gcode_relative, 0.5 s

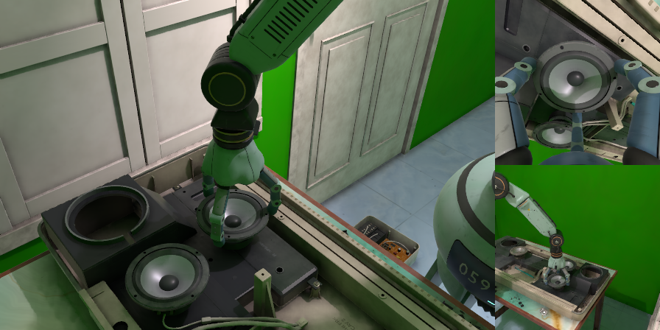R 330 -328 101, 0 -1 -100, 0 100 -1, 115, tips 0 -70 148, 55 31 147, -55 31 147. Camera 693 128 653, -51 -60 -61, -76 65 1

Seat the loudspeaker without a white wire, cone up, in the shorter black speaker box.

G91 G1 X0.0 Y-0.7 Z26.4 A0.3 B0.4 C0.0 S97.9
M100 (thumb) 0.0 6.0 1.2
M100 (index) -8.3 -4.5 0.4
M100 (middle) 7.4 -4.7 0.1
